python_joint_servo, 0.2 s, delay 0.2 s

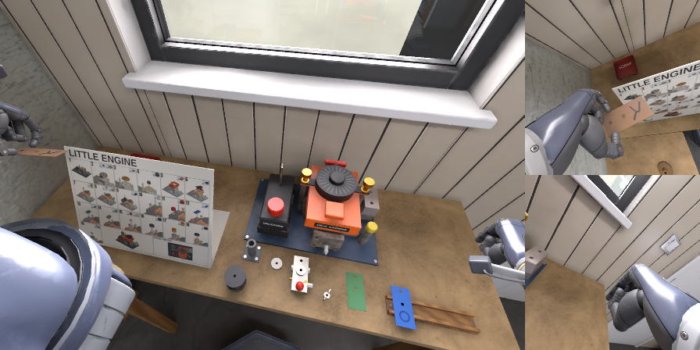R joints 98 67 -106 116 18 -38 52, 482 -365 189, 41 -6 -91, 91 -10 41, 0, tips 21 44 80, 17 48 125, 6 44 74, -10 40 66, -22 38 60. L joints 95 98 -83 56 95 -90 -11, 299 659 310, -39 -19 -90, -81 -40 44, 25, tips 15 -19 107, 17 -75 108, 6 -45 62, -10 -43 56, -22 -42 51. Torso joints 618. Base. Camera 105 22 688, 61 21 -76, 32 -95 0
right.servo_j([1.713, 1.178, -1.851, 2.028, 0.314, -0.655, 0.911])
right.gripper.move(0.000)
right.move_thumb(0.021, 0.044, 0.080)
right.move_index(0.017, 0.048, 0.125)
right.move_middle(0.006, 0.044, 0.074)
right.move_ring(-0.010, 0.040, 0.066)
right.move_little(-0.022, 0.038, 0.060)
left.servo_j([1.653, 1.713, -1.441, 0.978, 1.659, -1.568, -0.198])
left.gripper.move(0.025)
left.move_thumb(0.015, -0.019, 0.107)
left.move_index(0.017, -0.075, 0.108)
left.move_middle(0.006, -0.045, 0.062)
left.move_ring(-0.010, -0.043, 0.056)
left.move_little(-0.022, -0.042, 0.051)
torso.move(0.618)
base.move(0.000, 0.000, 0.000)

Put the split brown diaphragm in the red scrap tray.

right.servo_j([1.709, 1.178, -1.851, 2.021, 0.316, -0.652, 0.911])
right.move_middle(0.006, 0.044, 0.075)
left.servo_j([1.650, 1.714, -1.442, 0.980, 1.659, -1.569, -0.194])
left.gripper.move(0.010)
left.move_thumb(0.017, -0.030, 0.104)
left.move_index(0.018, -0.064, 0.104)
left.move_ring(-0.011, -0.043, 0.056)
left.move_little(-0.021, -0.041, 0.051)
base.move(-0.015, 0.105, -0.201)
